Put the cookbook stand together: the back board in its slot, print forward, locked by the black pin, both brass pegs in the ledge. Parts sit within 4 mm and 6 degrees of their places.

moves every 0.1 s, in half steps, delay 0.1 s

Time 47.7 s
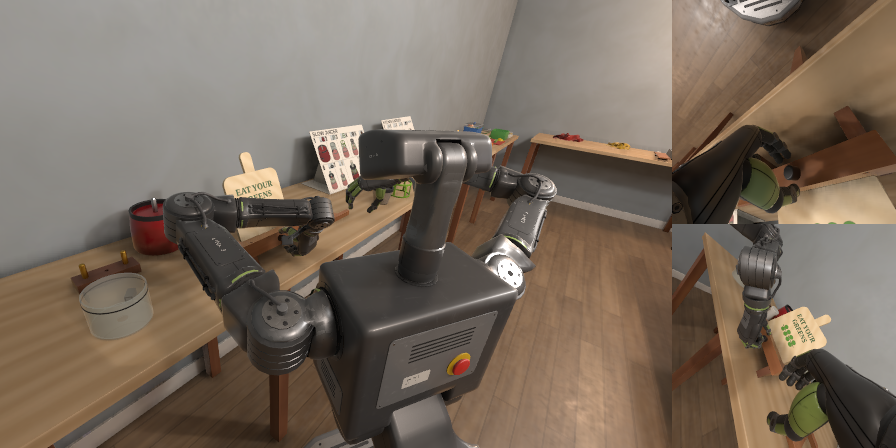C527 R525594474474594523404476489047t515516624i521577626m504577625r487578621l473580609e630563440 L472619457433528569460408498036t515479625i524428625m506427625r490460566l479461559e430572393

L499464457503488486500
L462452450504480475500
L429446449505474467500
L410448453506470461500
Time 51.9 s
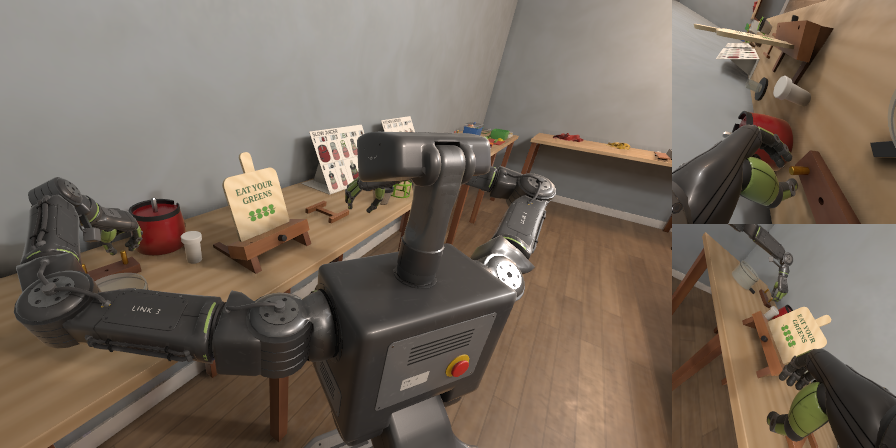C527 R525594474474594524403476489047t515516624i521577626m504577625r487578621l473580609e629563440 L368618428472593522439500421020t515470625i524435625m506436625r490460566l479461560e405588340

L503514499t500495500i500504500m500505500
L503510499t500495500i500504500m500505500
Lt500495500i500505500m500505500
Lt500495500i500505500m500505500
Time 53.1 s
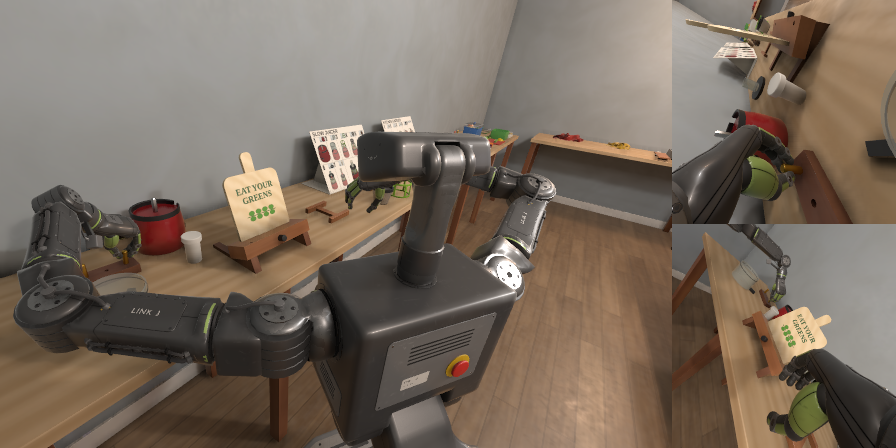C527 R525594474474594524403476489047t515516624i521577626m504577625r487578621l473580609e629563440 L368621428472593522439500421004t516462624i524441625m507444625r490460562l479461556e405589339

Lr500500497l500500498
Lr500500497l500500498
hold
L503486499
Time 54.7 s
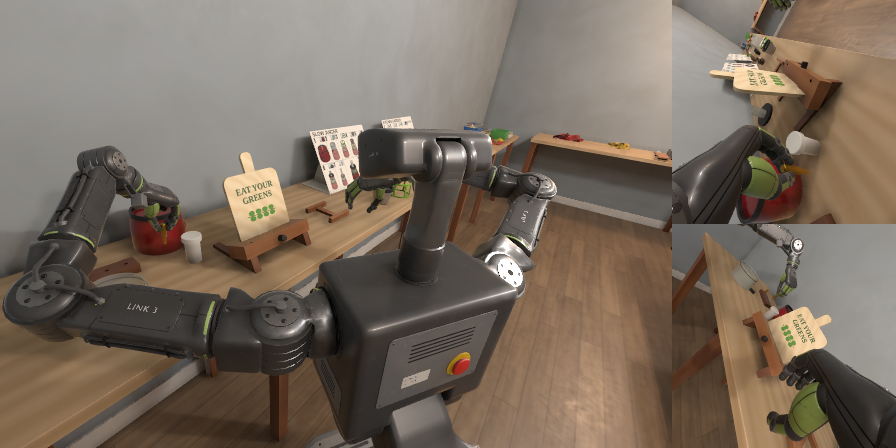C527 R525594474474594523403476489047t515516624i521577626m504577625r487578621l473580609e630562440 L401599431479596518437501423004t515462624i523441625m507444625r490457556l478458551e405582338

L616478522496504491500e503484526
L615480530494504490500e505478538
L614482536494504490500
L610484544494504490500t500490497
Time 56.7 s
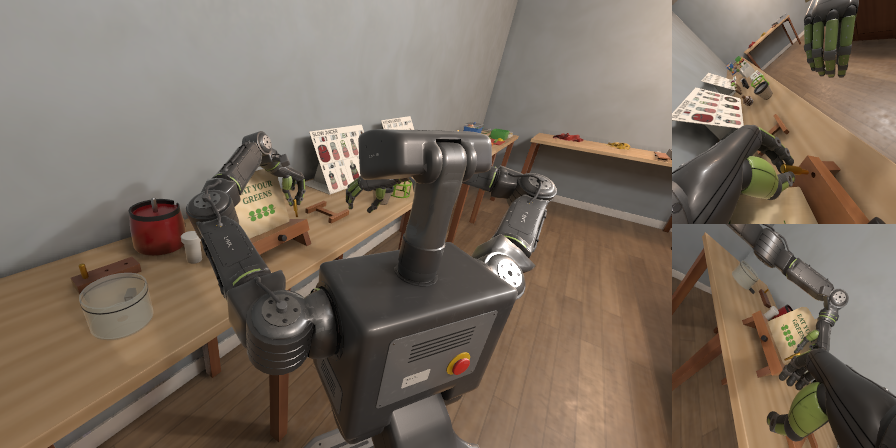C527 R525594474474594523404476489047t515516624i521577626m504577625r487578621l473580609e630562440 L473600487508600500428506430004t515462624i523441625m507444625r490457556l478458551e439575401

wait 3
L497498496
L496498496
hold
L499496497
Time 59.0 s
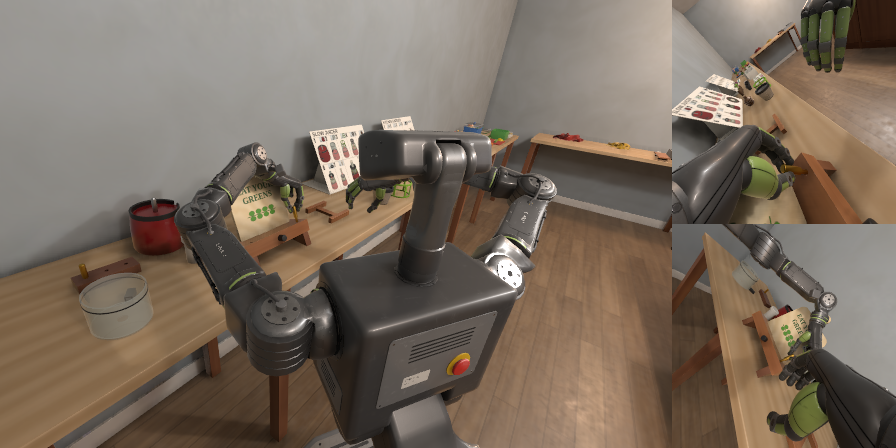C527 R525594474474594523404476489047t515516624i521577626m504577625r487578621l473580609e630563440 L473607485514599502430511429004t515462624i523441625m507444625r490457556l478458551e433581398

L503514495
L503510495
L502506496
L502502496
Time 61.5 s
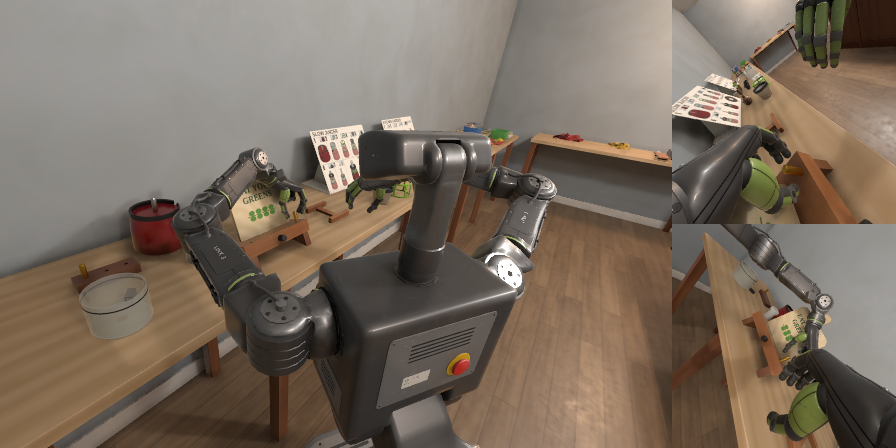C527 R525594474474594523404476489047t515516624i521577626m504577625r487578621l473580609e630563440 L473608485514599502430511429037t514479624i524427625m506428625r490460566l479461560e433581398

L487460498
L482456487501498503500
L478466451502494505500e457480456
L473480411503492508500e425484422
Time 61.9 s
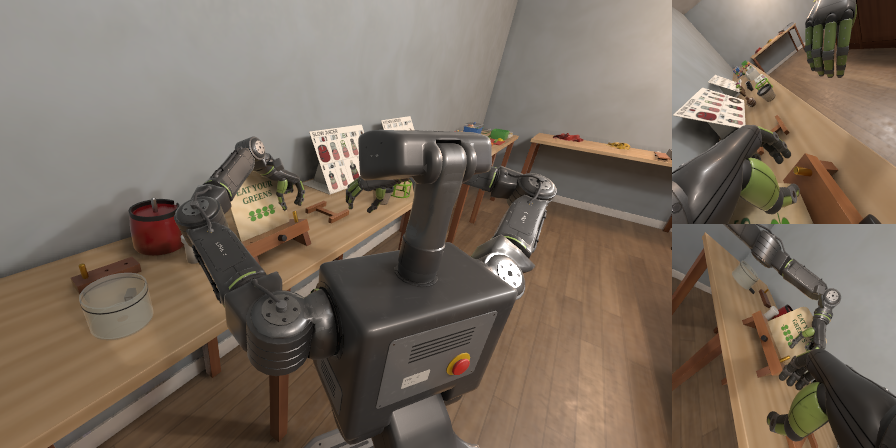C527 R525594474474594523404476489047t515516624i521577626m504577625r487578621l473580609e630562440 L470600483512599502431510429037t514479624i524427625m506428625r490460566l479461560e430576394

L471488387504492509500
L470492380504490511500
L463494381504490511500
L451496387504490511500
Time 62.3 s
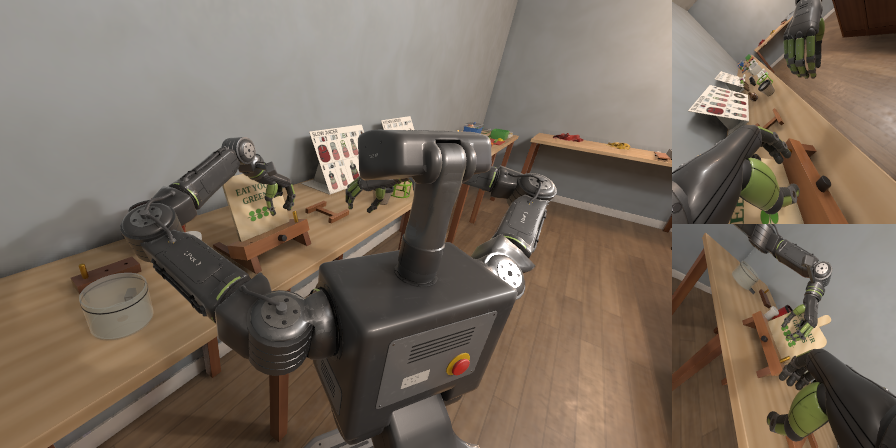C527 R525594474474594524404476489047t515516624i521577626m504577625r487578621l473580609e630563440 L463598460504600506435508424037t515479624i524427625m506428625r490460566l479461560e414576371

L434498400504490511500
L414500417502490510500e470508403
L399504439502490510500e479512416
L390506456502492510500e486516433
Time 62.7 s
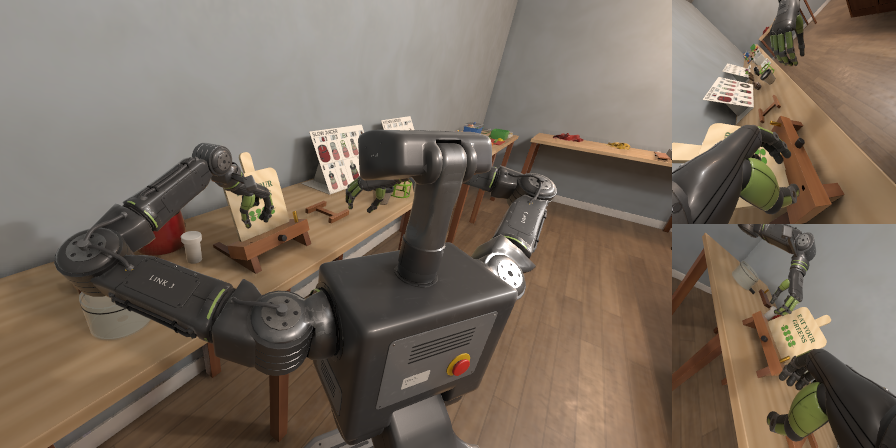C527 R525594474474594523404476489047t515516624i521577626m504577625r487578621l473580609e630563440 L447598440496599510441505419037t515479624i524427625m506428625r490460566l479461560e406578350

L385506467502492510500e492514445
L382506473502492510500e495510455
L383508475502492510500e497510461
L384508473502492510500
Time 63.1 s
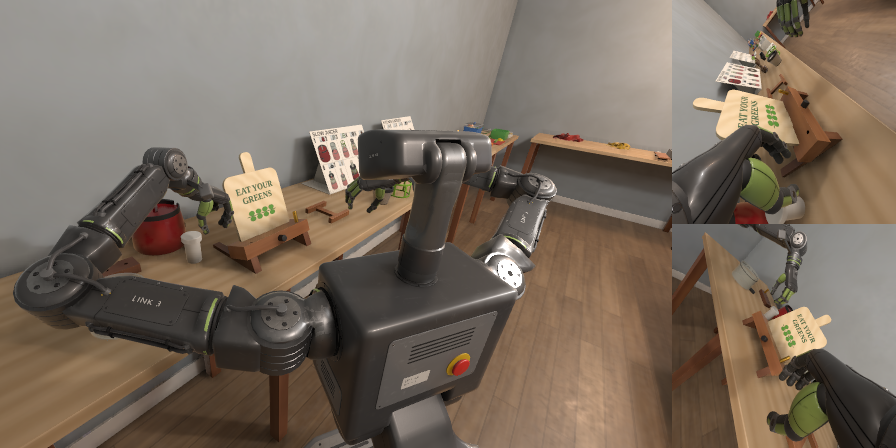C527 R525594474474594523403476489047t515516624i521577626m504577625r487578621l473580609e630563440 L421600433488599511446503416037t515479624i524427625m506428625r490460566l479461560e405581339

L385510470502492510500
L387514466504492511500
L389516463504492511500
L391518459504490511500
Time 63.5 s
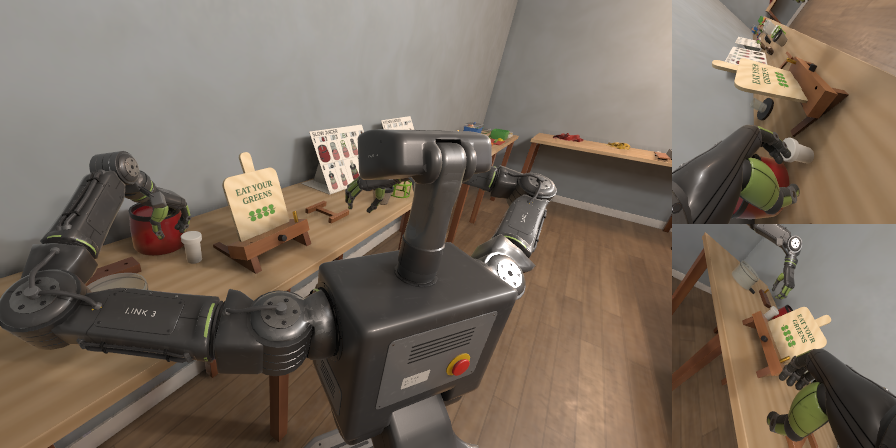C527 R525594474474594524403476489047t515516624i521577626m504577625r487578621l473580609e630563440 L395603427481597513451501413037t515479624i524427625m506428625r490460566l479461560e405584333

L393520456504490511500
L397520456504492511500
L406518460503492508500
L418516464503492508500e500498496
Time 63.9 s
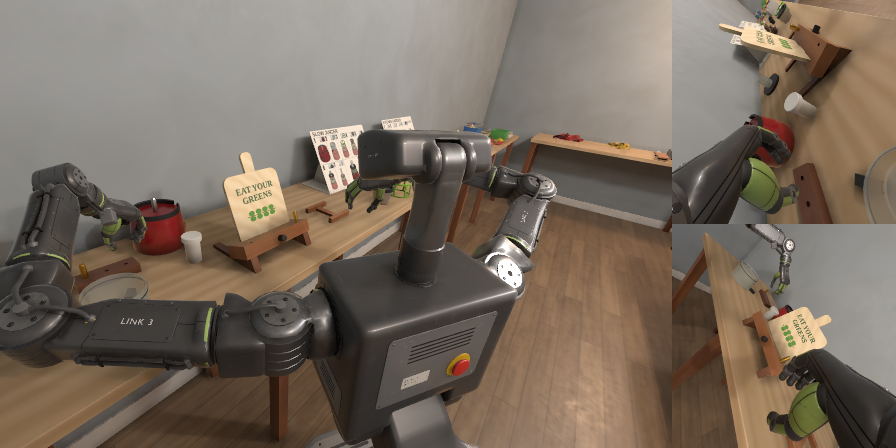C527 R525594474474594524403476489047t515516624i521577626m504577625r487578621l473580609e630563440 L371608417473595514457501410037t515479624i524427625m506428625r490460566l479461560e405586329

L433514469503494508500e500496496
L445510475501494507500
L462506483500496504500
L475502488501498503500
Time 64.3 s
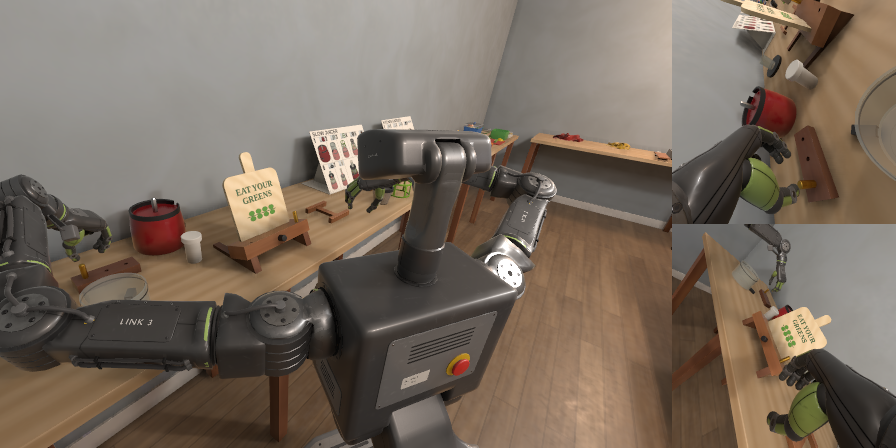C527 R525594474474594524403476489047t515516624i521577626m504577625r487578621l473580609e630562440 L356611411468594513461500408037t515479624i524427625m506428625r490460566l479461560e405586330

L487500494
L499498497501500503500
hold
hold
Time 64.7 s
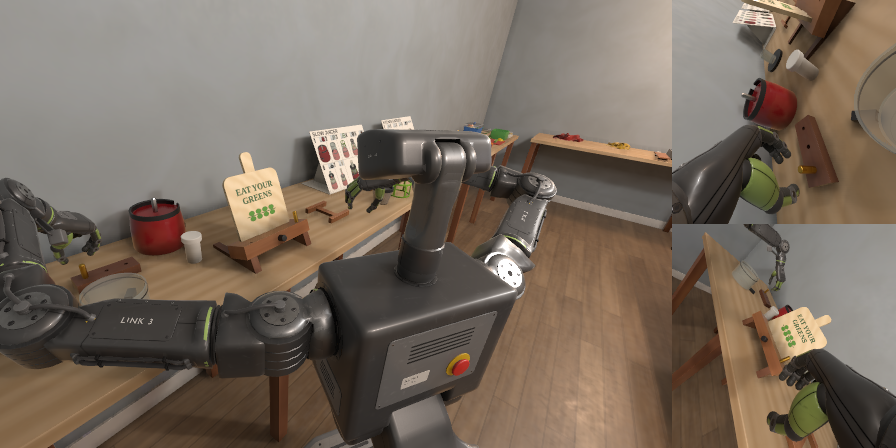C527 R525594474474594524403476489047t515516624i521577626m504577625r487578621l473580609e630562440 L353612410467593514461500408037t515479624i524427625m506428625r490460566l479461560e405586329

hold
hold
L504496502
L505496503
hold
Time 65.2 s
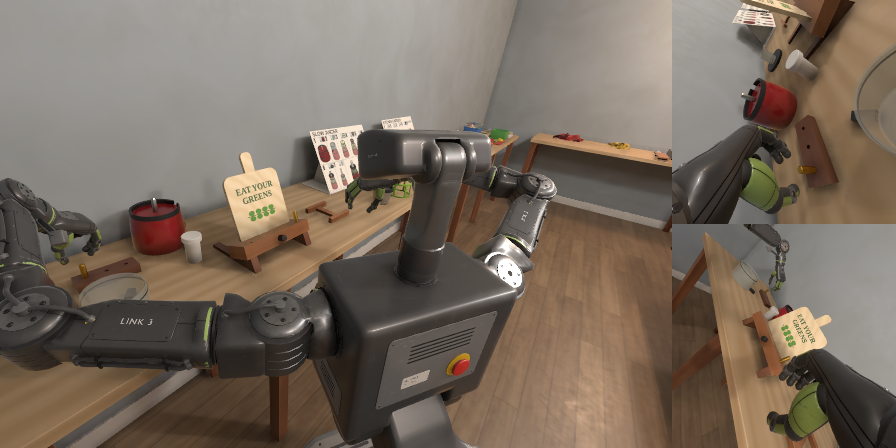C527 R525594474474594524403476489047t515516624i521577626m504577625r487578621l473580609e630562440 L353612410467593514461500408037t515479624i524427625m506428625r490460566l479461560e405586329

hold
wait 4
L503506499t500495500i500505500m500504500
L503518499
L503524499500498500500i500505500m500504500
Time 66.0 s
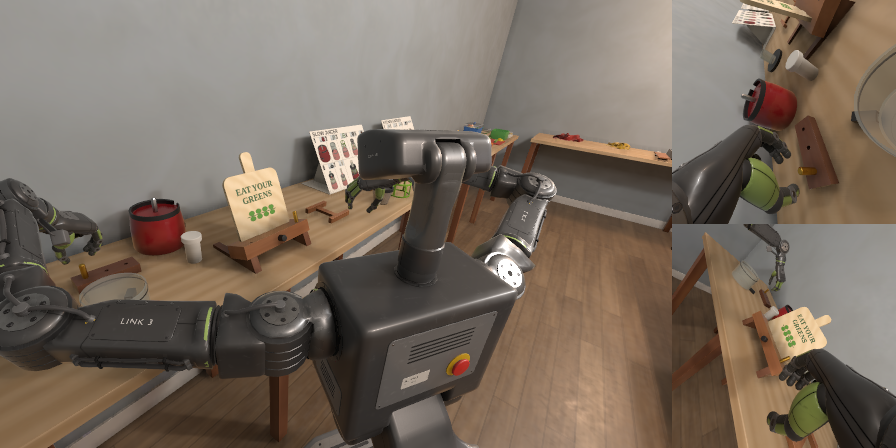C527 R525594474474594524403476489047t515516624i521577626m504577625r487578621l473580609e630562440 L353613410467593514461500408032t515477624i524430625m506430625r490460566l479461560e405586329

L503524499t500496500i500505500m500504500
L503522499t500496500i500505500m500504500
L503518499t500496500i500505500m500504500
L503512499t500496500i500505500m500504500
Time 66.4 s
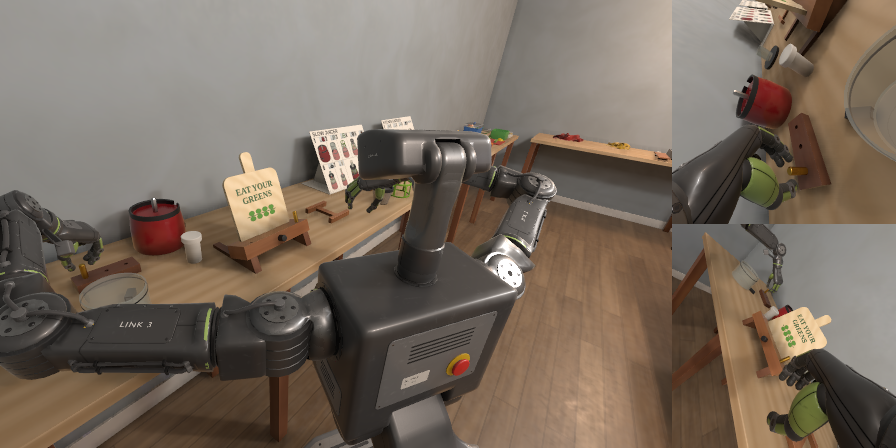C527 R525594474474594524403476489047t515516624i521577626m504577625r487578621l473580609e630562440 L353619410467593513462500407021t515472624i524436625m506435625r490460566l479461560e405588327

L502508501t500496500i500505500m500504500
L502504501t500496500i500505500m500504500
Lt500496500i500505500m500504500
Lt500496500i500506500m500504500
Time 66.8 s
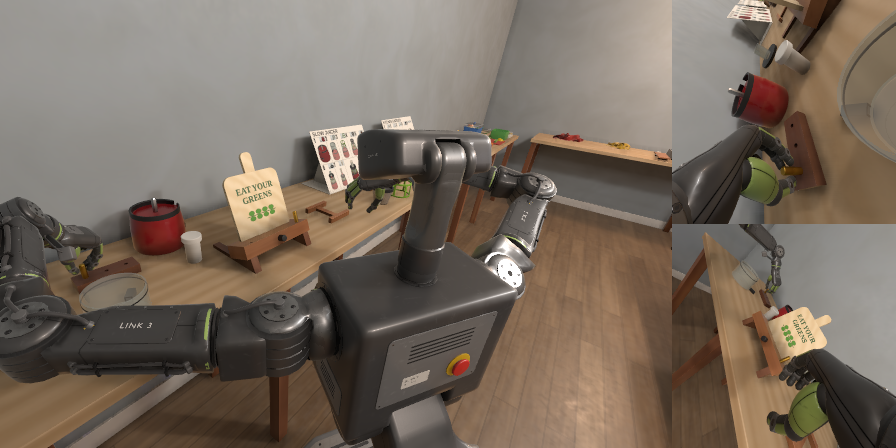C527 R525594474474594524403476489047t515516624i521577626m504577625r487578621l473580609e630562440 L353621410467593514462500407011t515467624i524443626m506440625r490460566l479461560e405588327

Lt500496500i500506500m500504500
Lt500501500i500501499m500505500
Lt501496499i499503499m500501500
Lt501491497i499504498m500501498r500499498l500499498
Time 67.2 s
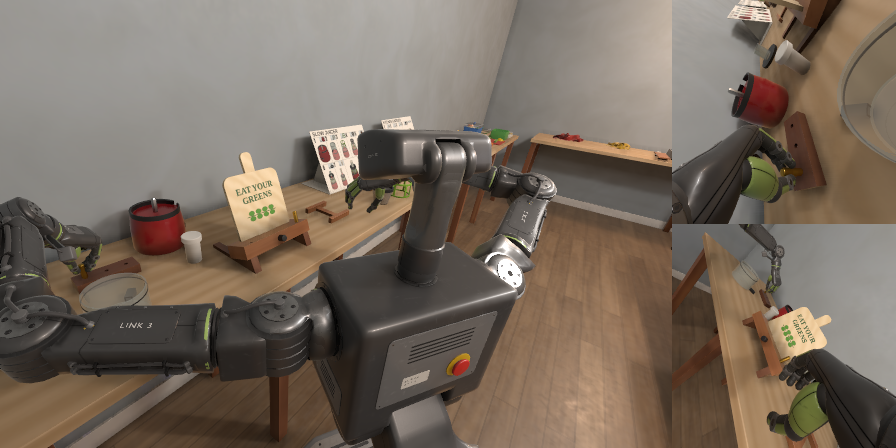C527 R525594474474594524403476489047t515516624i521577626m504577625r487578621l473580609e630562440 L354621410467593514462500407007t515467625i524446626m506444626r490460566l479461560e405588327

Lt501489497r500500497l501500497
Lm500503498r500500497l501500497
Li498505499m499504499r500500497l501499497
L503496499r500500497l501500498
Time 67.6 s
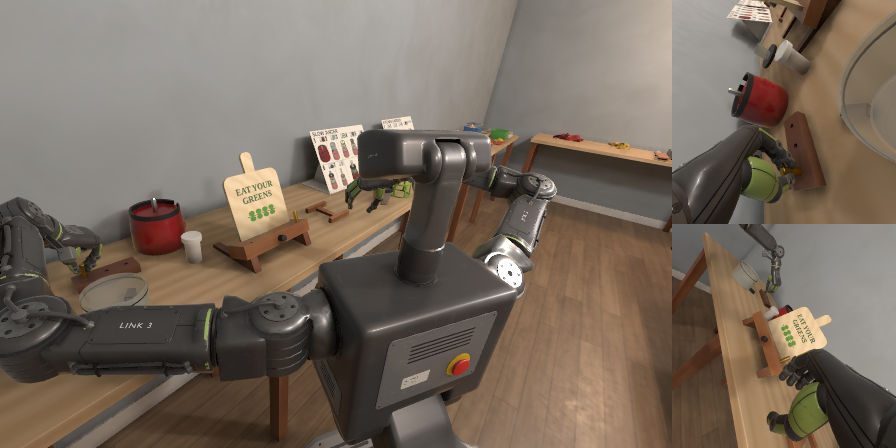C527 R525594474474594524403476489047t515516624i521577626m504577625r487578621l473580609e630562440 L353621410467593514462500407005t515464624i525446626m507442625r490460563l479461556e405588327

Li498506498m500505498r500500497l500500498
Lm500505498r500500497l500500498
L503496499t501491497l500500498
L503486499t501490497i499505498r500499498l500499498
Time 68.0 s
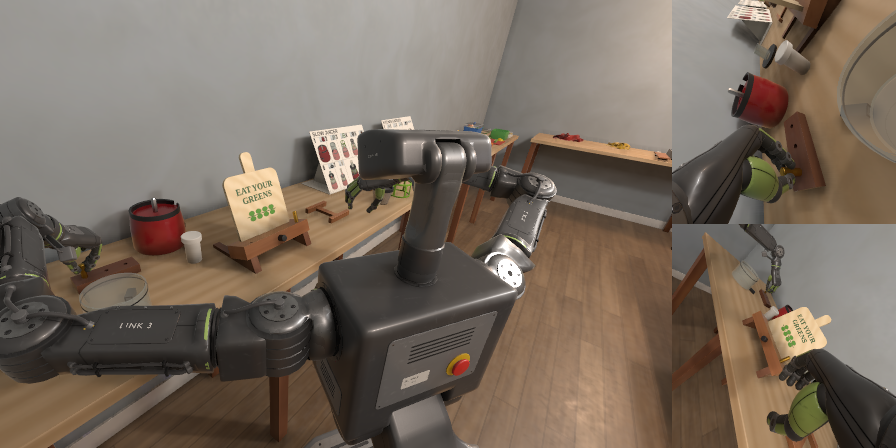C527 R525594474474594524403476489047t515516624i521577626m504577625r487578621l473580609e630562440 L353621410467593514462500407005t515465624i524447626m506443625r490460559l479460554e405588327

L503476499r500499498
L503464499l500499499
L503458499r499499499l500499499
L504452500t501489496m500505497
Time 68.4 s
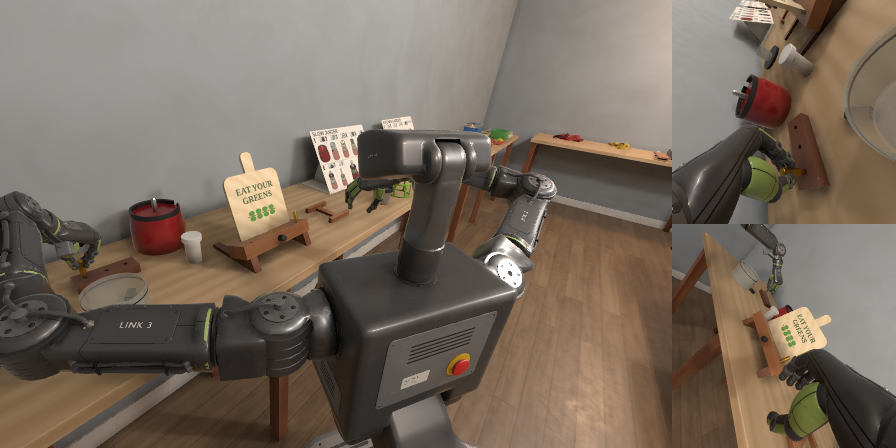C527 R525594474474594524403476489047t515516624i521577626m504577625r487578621l473580609e630562440 L354616410467593514462500407004t515464624i524447626m506443625r490459557l479459552e405587328

L513450504498502499500r499499499l500499499
L538452514497506496500r500499499
L566456524497512492500t501489497r500498499
L590468531495516488500e501486507
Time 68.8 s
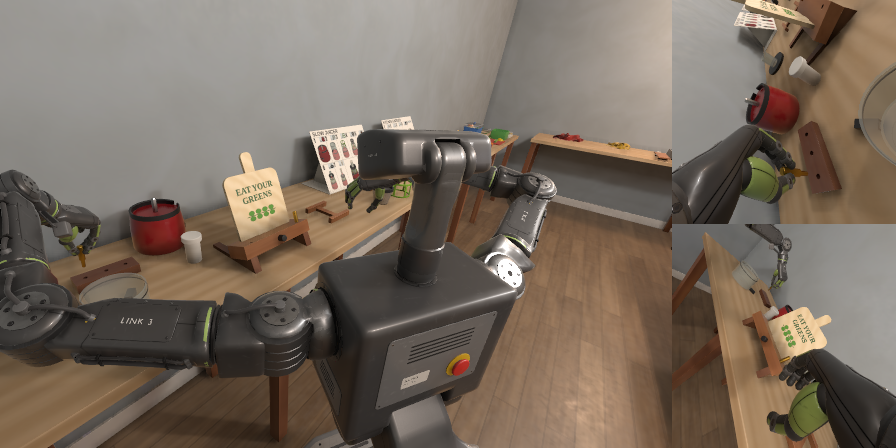C527 R525594474474594524403476489047t515516624i521577626m504577625r487578621l473580609e630562440 L359606412469594514459500409004t515464624i524447626m506443625r490458556l478458551e405585331

L602480537495516488500
L606482539495518488500
L607480540494518486500t501491497m500505498
L605474541495518487500
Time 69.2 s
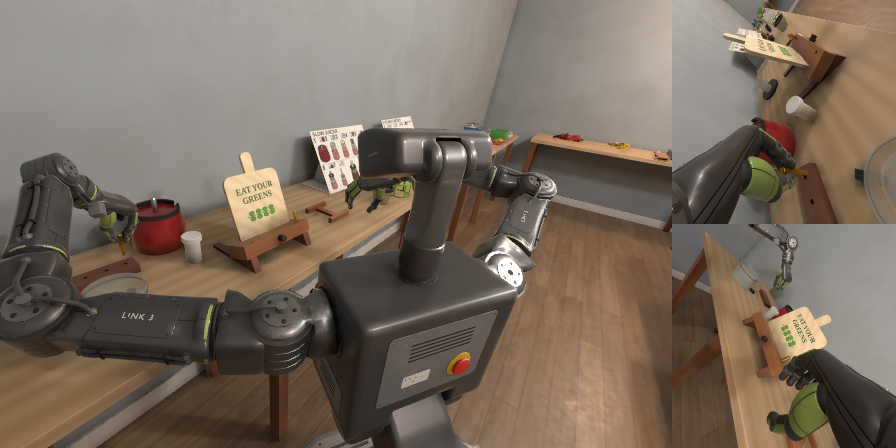C527 R525594474474594524403476489047t515516624i521577626m504577625r487578621l473580609e630562440 L381601420480597513448500415004t515464624i524447626m506443625r490457556l478458551e405583334

L604472538495518487500t501493498i499504499
L604472538495518487500e502484541
L605474541495518488500e505482545
L605480541495518488500m499504498e505486547
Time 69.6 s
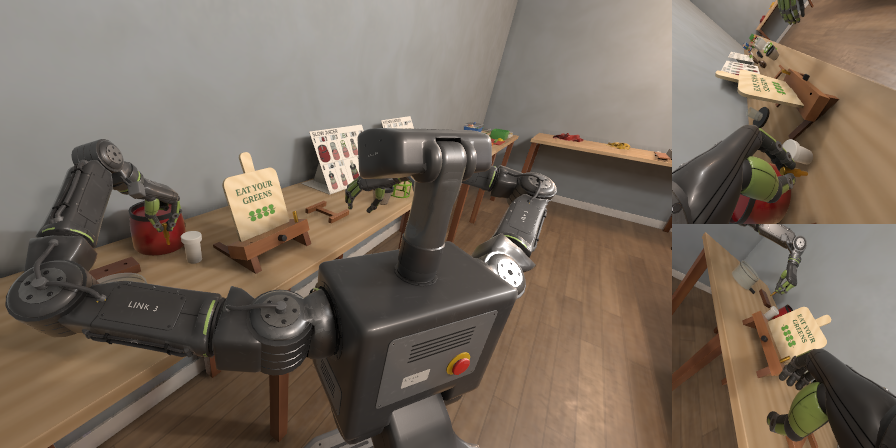C527 R525594474474594524403476489047t515516624i521577626m504577625r487578621l473580609e630563440 L404596429491599511437503423005t515464624i524447626m507443625r490457556l478458551e405580343

L606488539495518487500e506490546
L603498540495516487500
L598504537495516488500
L588508535495516488500
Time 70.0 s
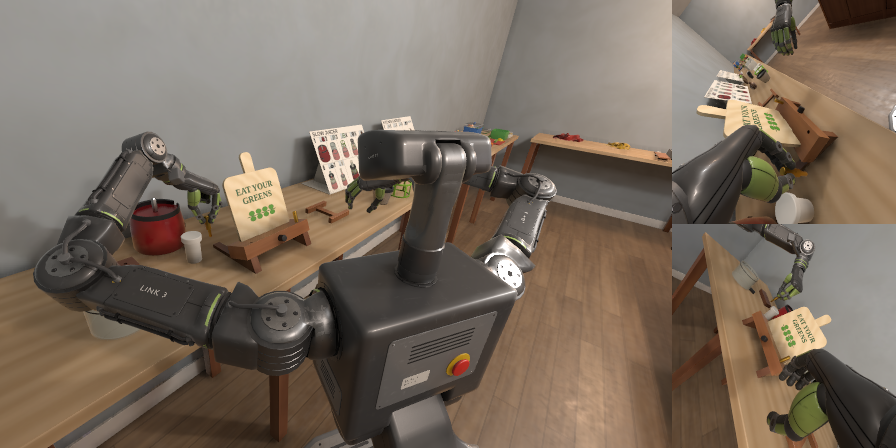C527 R525594474474594524403476489047t515516624i521577626m504577625r487578621l473580609e630563440 L427595438501600507428505431004t515464624i524447626m506443625r490457556l478458551e407579354

L575512533496514489500
L553516533498512490500
L534518530497508492500
L515516523498506495500
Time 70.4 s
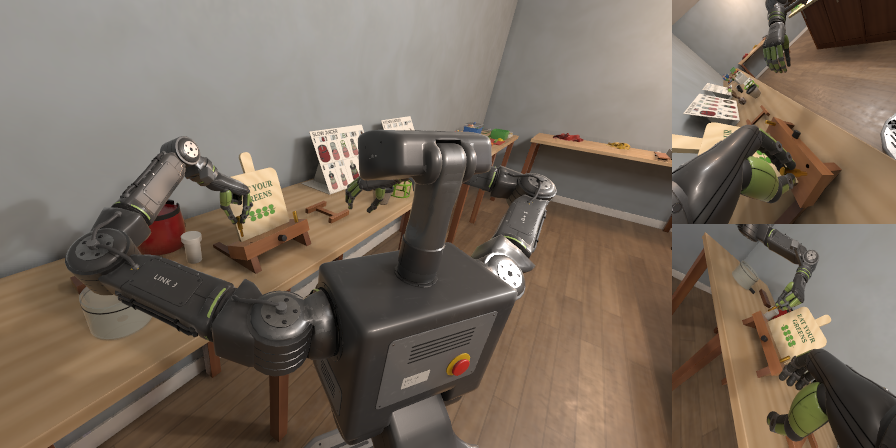C527 R525594474474594524403476489047t515516624i521577626m504577625r487578621l473580609e630563440 L442598446509600503422509439004t515464624i524447626m506443625r490457556l478458551e410580363

L504514515
L498508508
hold
hold
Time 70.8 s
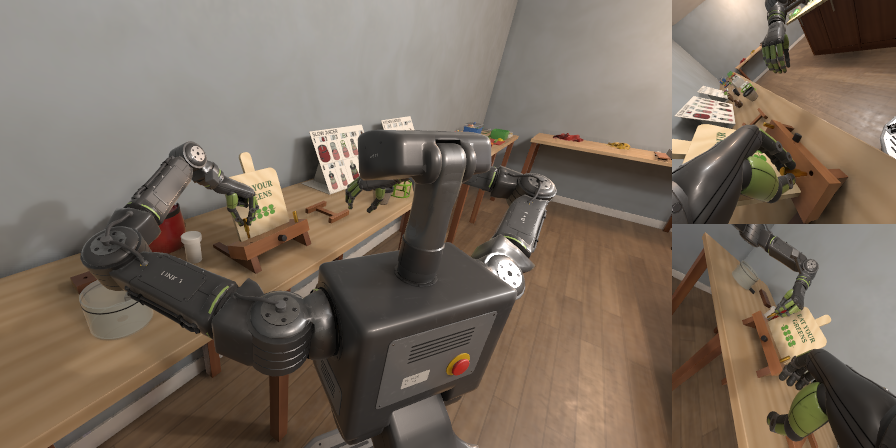C527 R525594474474594523403476489047t515516624i521577626m504577625r487578621l473580609e630563440 L443601449511599502420510440004t515464624i524447626m506443625r490457556l478458551e410581366

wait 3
L499496497
Le500494500
hold
hold
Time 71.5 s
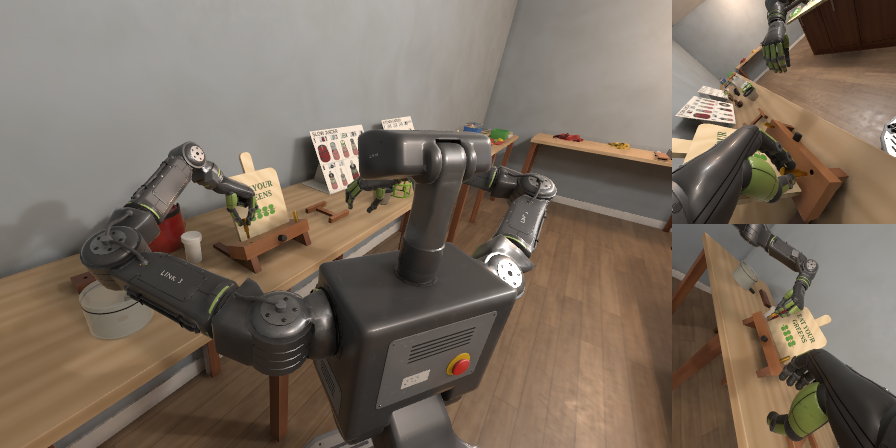C527 R525594474474594524403476489047t515516624i521577626m504577625r487578621l473580609e630562440 L443601449511599502421510440004t515464624i524447626m506443625r490457556l478458551e410581365

hold
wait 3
L502502496499500497500
L504506496498500495500
L504506496498500495500
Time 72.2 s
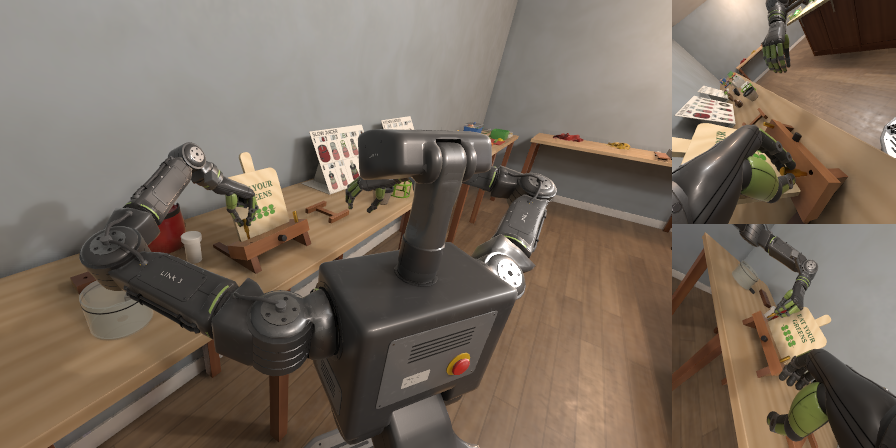C527 R525594474474594523403476489047t515516624i521577626m504577625r487578621l473580609e630562440 L443602448513599502421511440004t515464624i524447626m506443625r490457556l478458551e410582365

L504506496500500496500
L504506496
L504504496
L504506496
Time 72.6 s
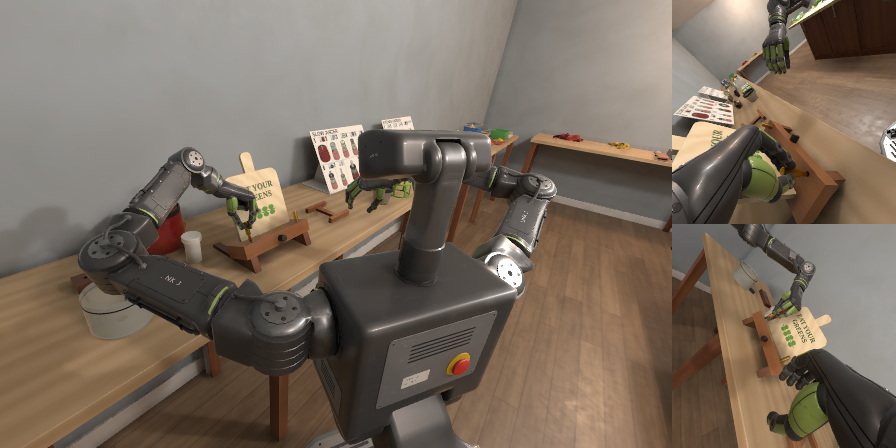C527 R525594474474594523403476489047t515516624i521577626m504577625r487578621l473580609e630562440 L444604448515599502421513440004t515464624i524447626m506443625r490457556l478458551e410583364

L504508497
L504512496
L505514494
L505514494
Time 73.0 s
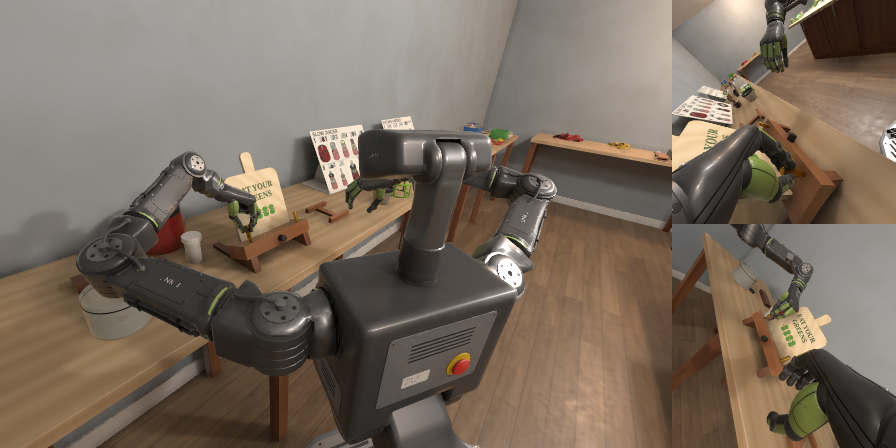C527 R525594474474594523403476489047t515516624i521577626m504577625r487578621l473580609e630562440 L445607447515599502421513440004t515464624i524447626m506443625r490457556l478458551e409584363

L504512496
L504510496
L504506496
L502502496
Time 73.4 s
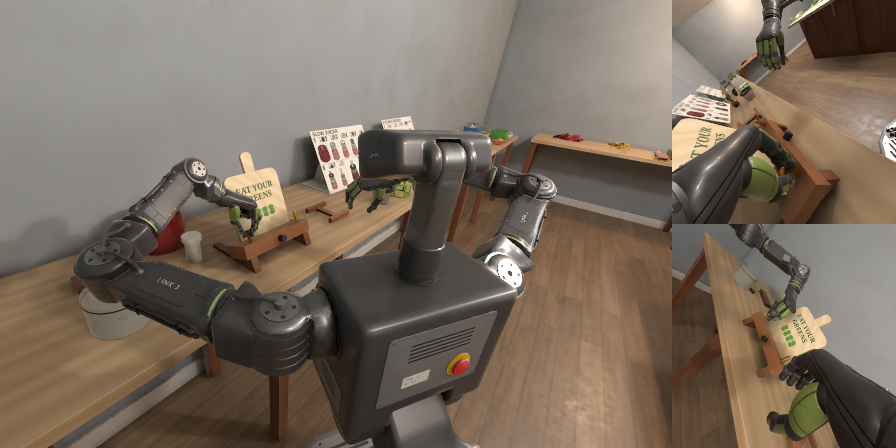C527 R525594474474594523403476489047t515516624i521577626m504577625r487578621l473580609e630562440 L446609447515599502421513440004t514464624i524448626m506443625r490457556l478458551e409585362

Lt500491497i499504498m500504499
Lt500490497
Lt501489497i499504498m500505498
Lt501492498i499503499m500505498
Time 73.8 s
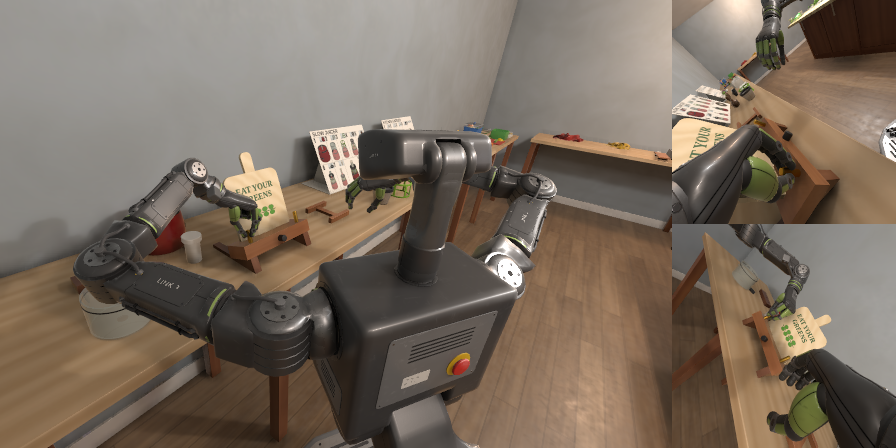C527 R525594474474594524403476489047t515516624i521577626m504577625r487578621l473580609e630562440 L446609446515599502421513440004t514464624i524448625m506442625r490457556l478458551e409586362

Lt500498499i500501500m500502499
Lt500502500i500498500m500499500
Lt500503500i500496500m500497500
Lt500505500i500494500m500495500
Lt501515500i500484500m500484500r500502504l500502504
Lt501512500i500484500m500488500r500501503l500501503
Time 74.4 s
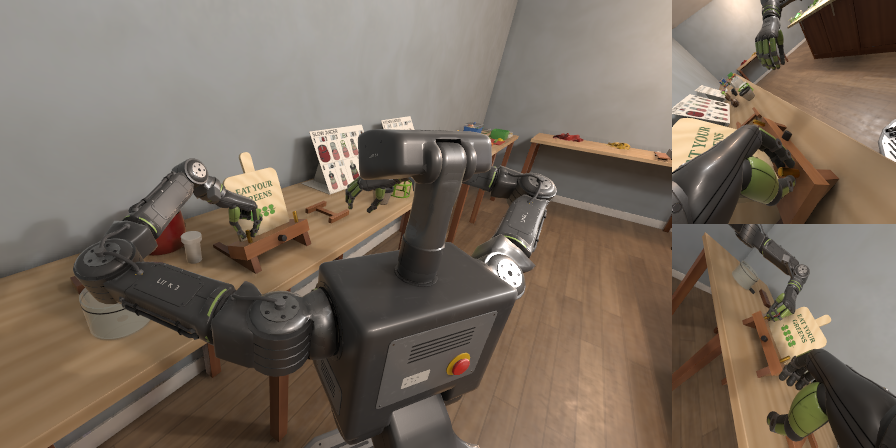C527 R525594474474594523403476489047t515516624i521577626m504577625r487578621l473580609e630562440 L446610446515599501421513440019t514471624i524440625m506434625r490457557l478459552e409586362

Li500487500m500493500r500502506l501502505
Lr500501504l501500503
Li500498500r500500504l500500503
Lr500500502l500500502
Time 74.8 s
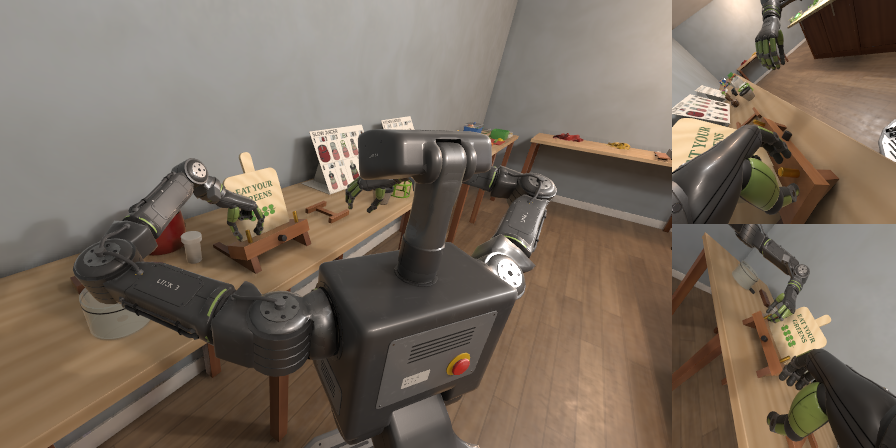C527 R525594474474594523403476489047t515516624i521577626m504577625r487578621l473580609e630562440 L446610446515599502421513440037t514479624i524428625m506427625r490459563l478460557e409586362

Lr500500502
Lr500500502l500500501
Lr500500502l500500501
L500496500r500501501
L500490500r500501501
L497484501
L494476504l501501501
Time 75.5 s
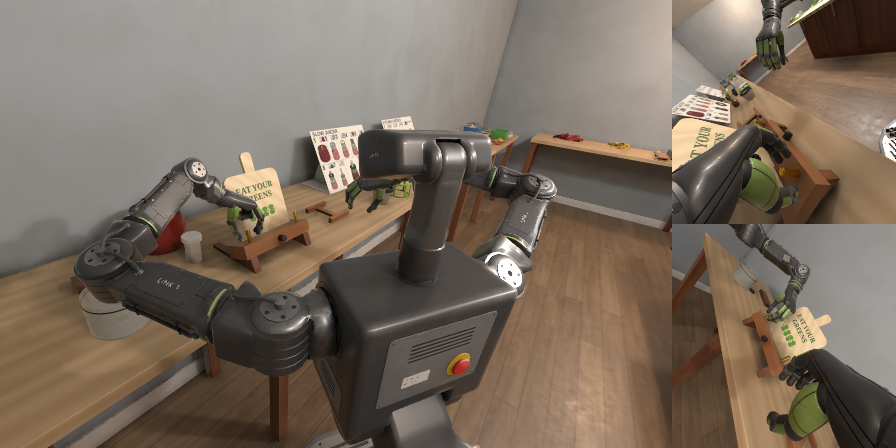C527 R525594474474594523403476489047t515516624i521577626m504577625r487578621l473580609e630562440 L445608447515599502421513440037t514479624i524428625m506427625r490460566l478460559e409585363

L493468505e505480512
L493460501
L494454490
L504456460
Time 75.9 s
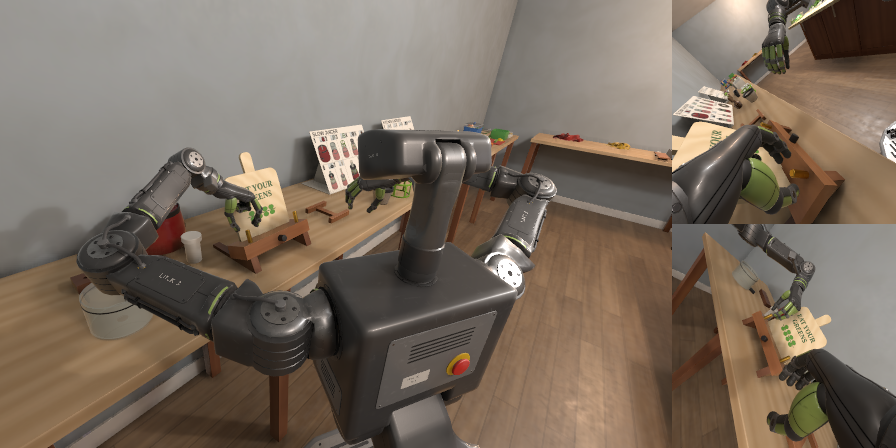C527 R525594474474594523403476489047t515516624i521577626m504577625r487578621l473580609e630563440 L444601447515599502421513440037t514479624i524428625m506427625r490460566l479461560e410581364

L515464429
L521470417
L522476419e486496437
L519480431e491494446
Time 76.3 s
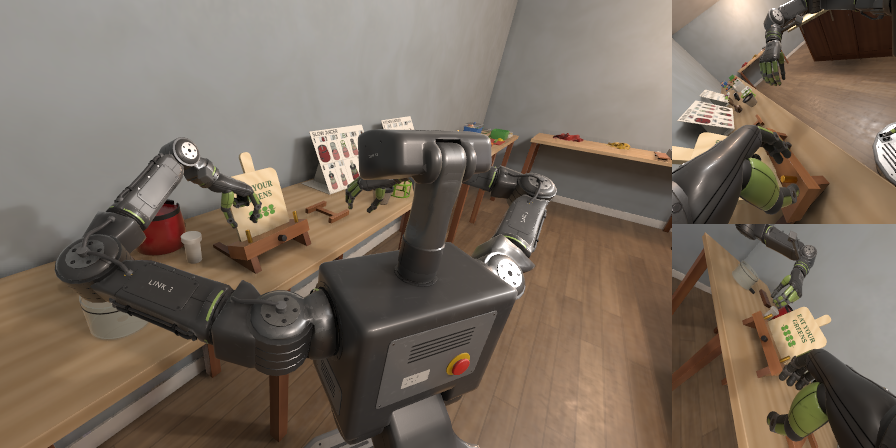C527 R525594474474594524404476489047t515516624i521577626m504577625r487578621l473580609e630563440 L447594433514599502421513440037t514479624i524428625m506427625r490460566l479461560e406580351

L516484445
L512488462
L509490473
L505494485
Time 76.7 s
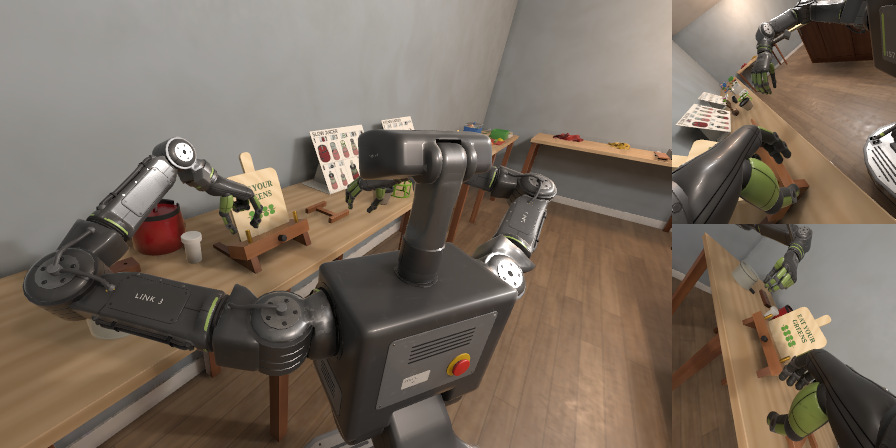C527 R525594474474594523403476489047t515516624i521577626m504577625r487578621l473580609e630563440 L450591422515599502421513440037t514479624i524428625m506427625r490460566l479461560e405580344

hold
hold
hold
hold
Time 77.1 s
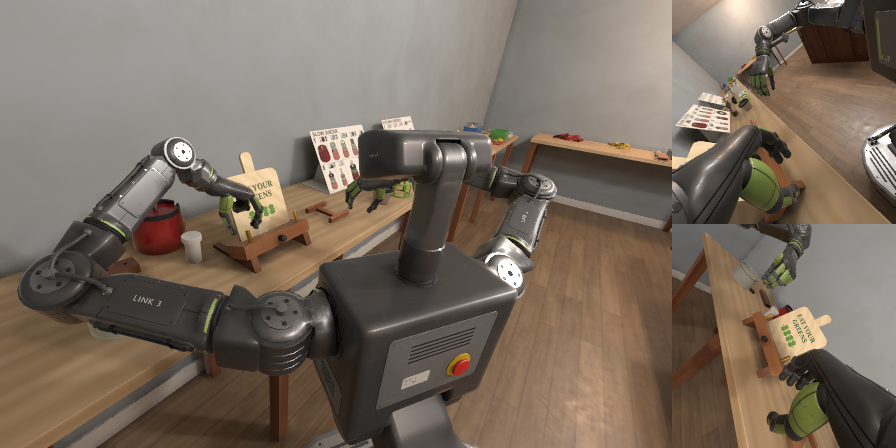C527 R525594474474594523403476489047t515516624i521577626m504577625r487578621l473580609e630563440 L450591421515599502421513440037t514479624i524428625m506427625r490460566l479461560e405580344

hold
hold
hold
hold
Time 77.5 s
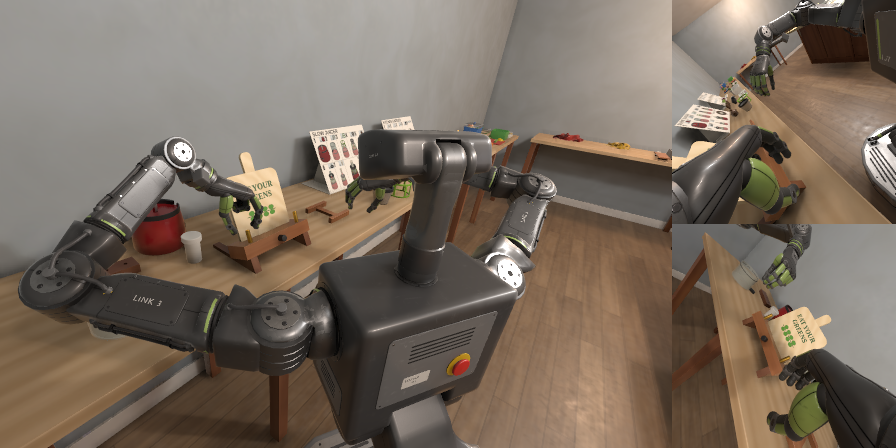C527 R525594474474594524403476489047t515516624i521577626m504577625r487578621l473580609e630562440 L450591421515599501421513440037t514479624i524428625m506427625r490460566l479461560e405580344

hold
hold
hold
hold
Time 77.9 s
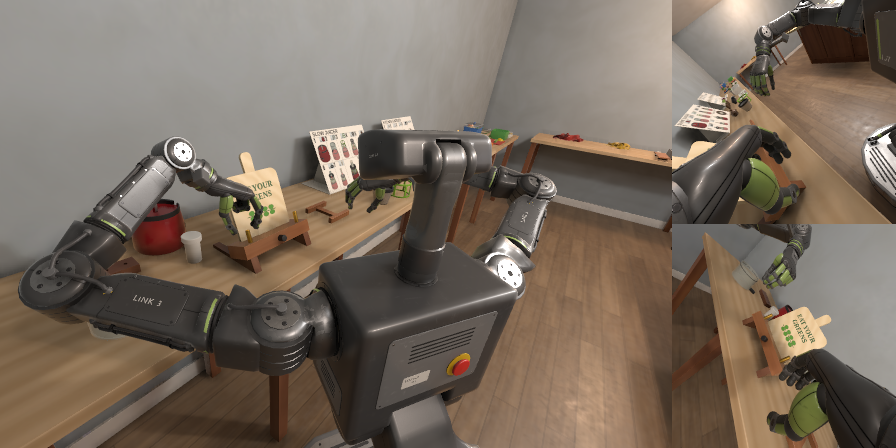C527 R525594474474594524403476489047t515516624i521577626m504577625r487578621l473580609e630562440 L450591421515599501421513440037t514479624i524428625m506427625r490460566l479461560e405580344

done
